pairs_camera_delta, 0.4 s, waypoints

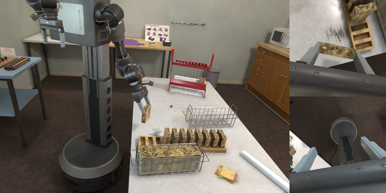R -486 -286 1073, -7 89 44, -91 -24 33, 110. L 9 69 1188, 37 90 24, -39 38 -84, 78. Base. Camera 750, 7 -89 -44

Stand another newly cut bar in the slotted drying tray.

R: position x=-1 y=+0 z=-1 | L: position x=+55 y=+73 z=-100 rotation rx=+1.7 ry=-21.5 rz=-10.7 grip=-12 | base forward=+0 left=+0 turn_left=-0.1
